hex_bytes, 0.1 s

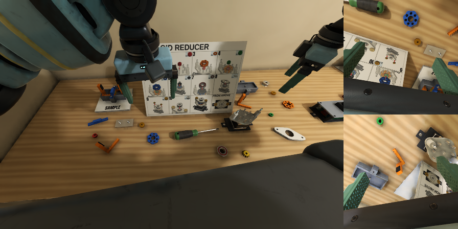R 407 263 328, -4 100 0, -63 -2 -78, 110. L -57 239 230, 0 100 0, -99 0 -16, 110. Base. Camera 466, 0 82 57, 100 0 0

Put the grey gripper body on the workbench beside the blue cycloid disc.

7F17EA7F980081B7D5000800800800800800800000800800800
